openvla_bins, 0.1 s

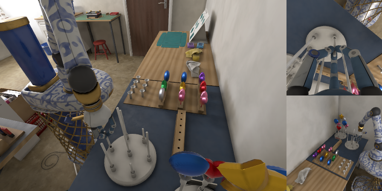R -147 148 553, 8 77 64, 24 -63 74, 3, tips 0 -8 147, 9 5 147, -9 4 147. Base. Camera 600, -7 -76 -64

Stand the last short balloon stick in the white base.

128 128 128 128 128 128 0 128 128 128 128 128 128 128 128 128 128 128 128
